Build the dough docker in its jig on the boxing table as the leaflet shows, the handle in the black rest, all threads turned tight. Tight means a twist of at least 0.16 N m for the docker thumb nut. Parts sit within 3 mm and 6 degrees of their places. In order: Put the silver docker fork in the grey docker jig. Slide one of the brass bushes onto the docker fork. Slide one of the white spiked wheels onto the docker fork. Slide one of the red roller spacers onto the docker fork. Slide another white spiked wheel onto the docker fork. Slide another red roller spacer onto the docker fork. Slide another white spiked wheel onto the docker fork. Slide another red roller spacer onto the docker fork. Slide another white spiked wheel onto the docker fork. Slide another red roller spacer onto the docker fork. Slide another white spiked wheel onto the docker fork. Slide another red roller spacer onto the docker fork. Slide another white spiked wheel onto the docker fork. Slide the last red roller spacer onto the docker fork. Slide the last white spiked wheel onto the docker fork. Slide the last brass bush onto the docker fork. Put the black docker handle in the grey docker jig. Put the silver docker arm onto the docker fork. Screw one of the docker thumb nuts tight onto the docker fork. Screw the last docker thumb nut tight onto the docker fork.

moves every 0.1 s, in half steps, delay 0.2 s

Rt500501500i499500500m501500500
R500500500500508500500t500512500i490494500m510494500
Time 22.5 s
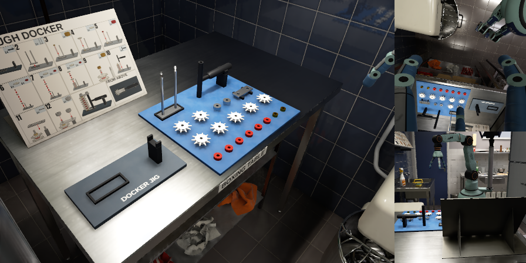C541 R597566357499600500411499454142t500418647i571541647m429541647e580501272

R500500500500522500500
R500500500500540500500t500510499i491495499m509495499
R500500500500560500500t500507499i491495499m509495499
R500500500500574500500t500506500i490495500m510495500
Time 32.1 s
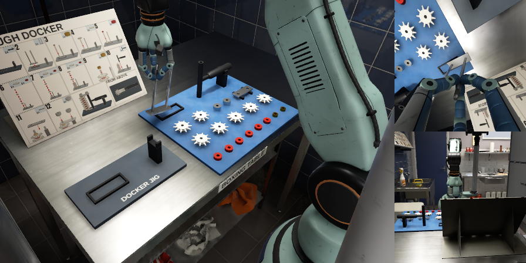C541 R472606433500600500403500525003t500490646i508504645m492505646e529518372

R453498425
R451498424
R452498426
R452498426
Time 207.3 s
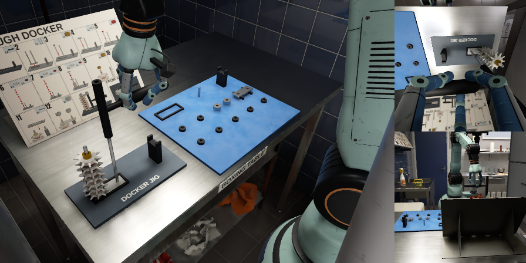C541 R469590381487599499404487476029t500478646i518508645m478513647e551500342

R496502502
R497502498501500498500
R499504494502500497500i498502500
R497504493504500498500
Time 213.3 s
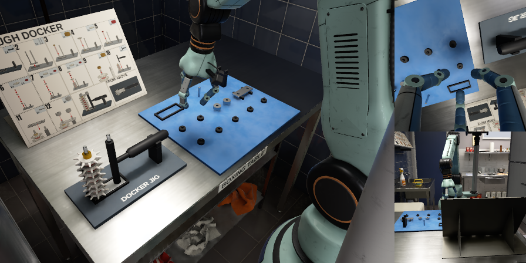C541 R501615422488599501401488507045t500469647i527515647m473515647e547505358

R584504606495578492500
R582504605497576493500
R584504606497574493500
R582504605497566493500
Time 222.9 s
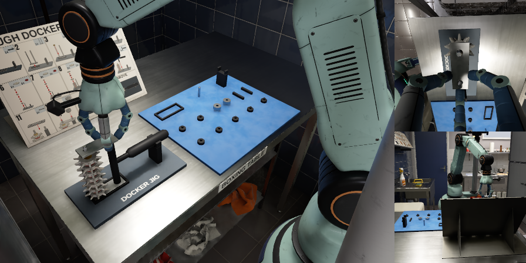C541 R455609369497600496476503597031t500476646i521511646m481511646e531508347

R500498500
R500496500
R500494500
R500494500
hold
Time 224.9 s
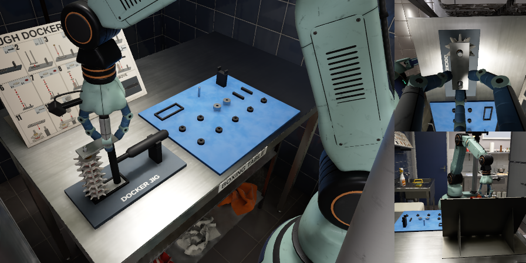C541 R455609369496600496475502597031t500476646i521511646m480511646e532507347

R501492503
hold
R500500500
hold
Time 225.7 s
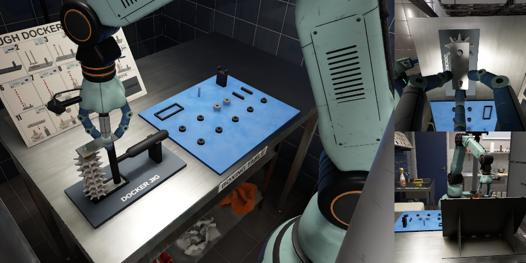C541 R455608369496600496475503597031t500476646i521511646m480511646e532507347

R500500500
R500502500
R500504500
R501504498
R501504498
hold
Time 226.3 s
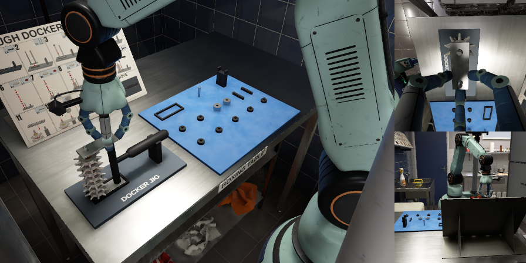C541 R455609370496600496475502597031t500476646i521511646m480511646e532507347

R500502500
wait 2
Rt500505498i494494497m501499500
R500498500t500502499i498498499
R500484500t500499500i501500500m499501500
R502468501t500497500i503501500m497502500
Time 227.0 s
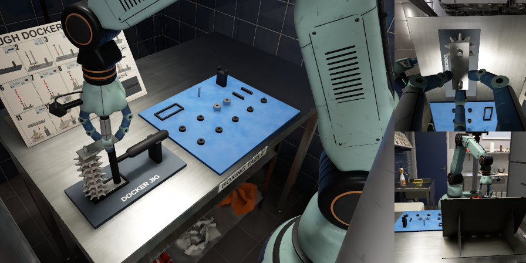C541 R455609369496600496475503597031t500476646i521511646m480511646e531507347

R510446511t500495500i504502500m495503500
R522434528t500495500i504503500m494504500
R544456554501498498500
R562484578501494498500
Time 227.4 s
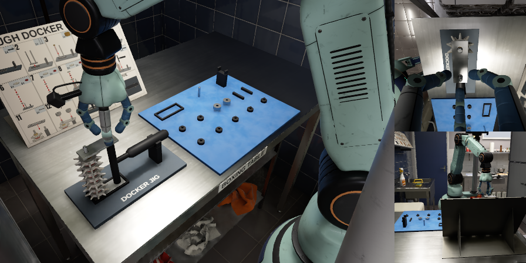C541 R456602370496600496475502597037t500472646i524513646m478512646e535506346

R568502586500482500500
R570508590500464500500i501501501m499501501
R570514588503444499500
R570520588503428499500
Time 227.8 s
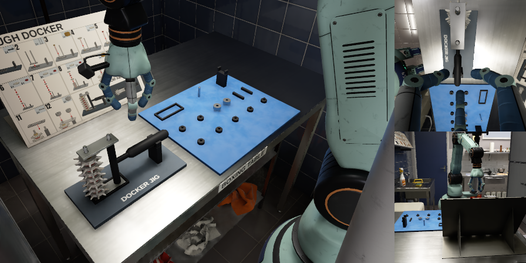C541 R467597385496600496469502595045t500469646i527515646m473515646e541504348

R568528586503412499500
R566536585504400500500
R565540584506392499500
R566542583506386499500
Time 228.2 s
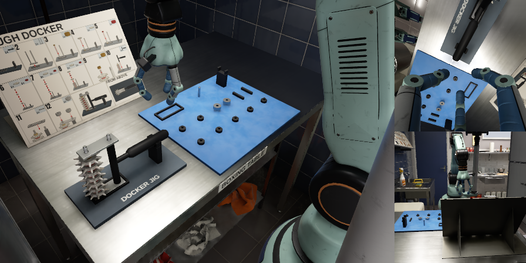C541 R483601405497600495425501566047t500469646i528516647m473516647e543504353

R566544583504382500500
R566544583504380500500
R563544583504384500500
R563544583504390500500
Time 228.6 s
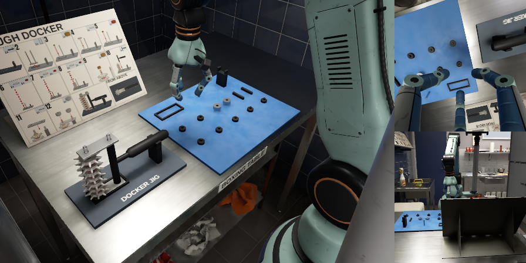C541 R497610423499600496401499489047t500469646i528516647m473516647e543507361

R563544583504402500500
R564546582503412499500
R556554572503426499500
R544558557504442500500
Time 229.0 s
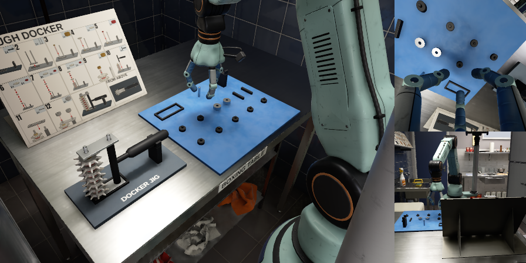C541 R511619441499600498440498420047t500469646i528516647m473516647e543513373

R526548533504462500500
R509534513503482499500
R501520503
R500512500501498498500
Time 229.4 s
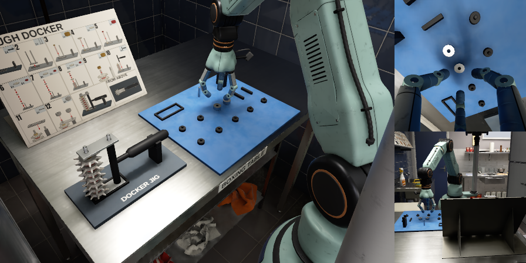C541 R521630453499600499480499402047t500469646i528516647m473516647e544519384

R500506500
hold
hold
hold
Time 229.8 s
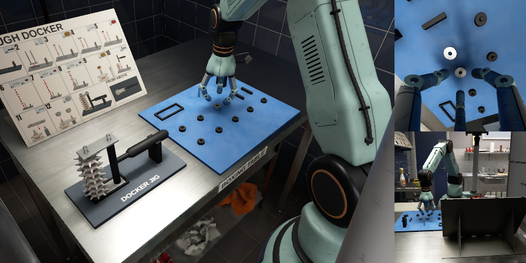C541 R521633453500600500483500402047t500469646i528516647m473516647e543521385

R500510500t500504501i495497500m505497500
R500522500
R500532500t500501500i498499499m502499499
R498536499t500505498i493496497m507496497
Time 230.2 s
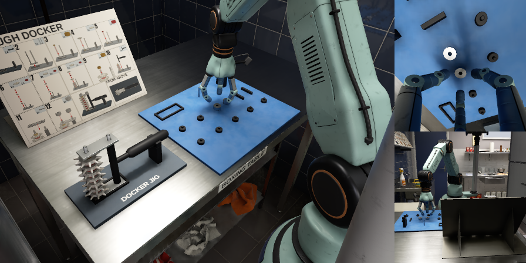C541 R521635453500600500483500402042t500471647i525515647m475515647e543521386

R498534499502500501500t500501500i499500500m501499500
R500524500
R500512500
R500504500
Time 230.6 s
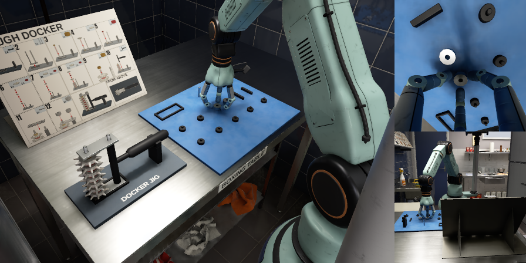C541 R521642453500600500482500402034t500474646i521512646m479512646e542524388

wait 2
Rt500506500i496497500m504497500
hold
Rt500506500i495497500m505497500
Rt500505500i495497500m505498500
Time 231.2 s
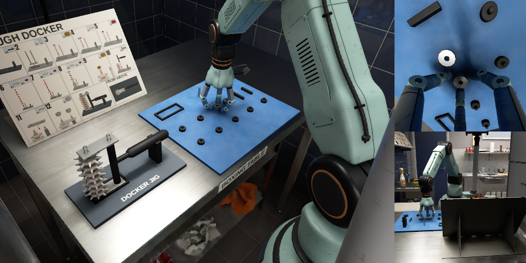C541 R521643453500600501482501402034t500475647i522513647m478512647e542524389

Rt500504498i496498498m504498498
Rt500506497i492496496m507496496
R500490500t500506497i492495496m508496496
R500472500i492495496
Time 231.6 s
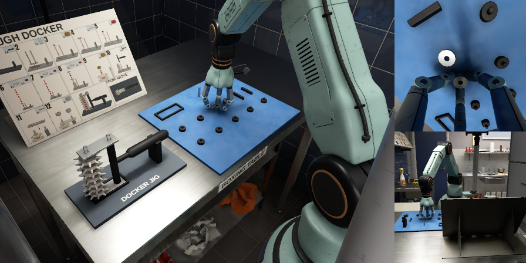C541 R521643453500600501482501402023t500481647i518510647m483509647e542524389

R491448487500498500500
R476424468500494500500
R455420440500486500500
R435434416498478499500
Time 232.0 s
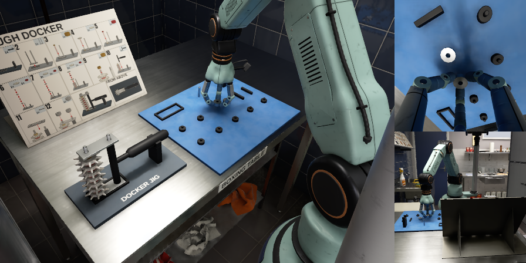C541 R520637453500600501483501401021t500482646i517510646m484509646e543521386

R421448402497470501500t500507497i491495496m509495496
R418452398497462501500t500508497i489494495m510494495
R419452396498456499500t500509496m511494494
R418452398498452499500
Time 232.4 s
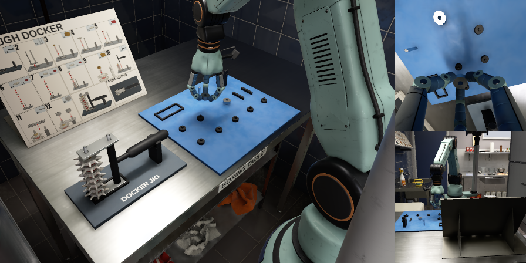C541 R507622436500600501499501400021t500482646i517509646m484509646e542512370

R418452398497448501500
R418452398497444501500m511494495
R418454398497444501500
R418454398497446501500
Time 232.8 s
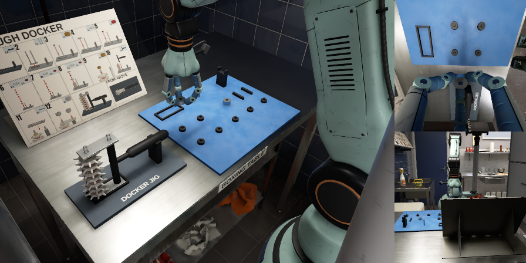C541 R489611413500600501534501406021t500482646i517509646m484509646e541506357

R418460398497450501500
R420468399499454502500
R421476402499458502500
R424484404497464501500
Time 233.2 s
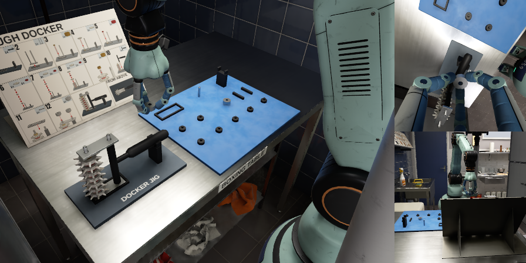C541 R472602391500600501568500426021t500482646i516509646m484509646e541504349

R425492409497474501500
R427498410497482501500
R438500422497490501500
R456502446
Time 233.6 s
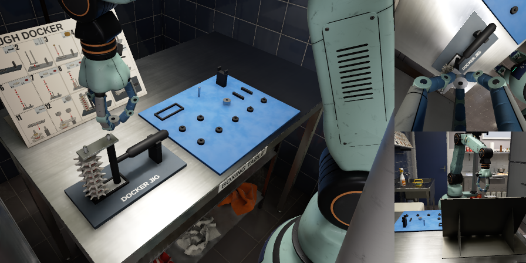C541 R456598370500600501585500447021t500482646i516509646m484509646e534506345

R474500469
R486500484t500506498i491495496m509495496
R493500493t500505498i493496497m507496497
hold
